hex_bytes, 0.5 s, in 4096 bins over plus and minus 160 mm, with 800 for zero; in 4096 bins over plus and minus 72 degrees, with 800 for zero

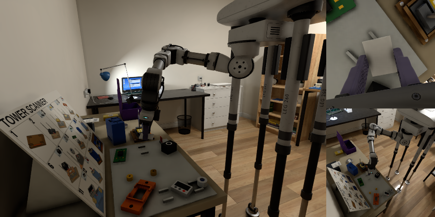R -78 270 648, -15 97 18, 13 -16 98, 39. Base. Camera 1160, -1 24 97, 100 3 0

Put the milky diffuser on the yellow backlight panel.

9CBB614EF7E174CAD3B01800800800
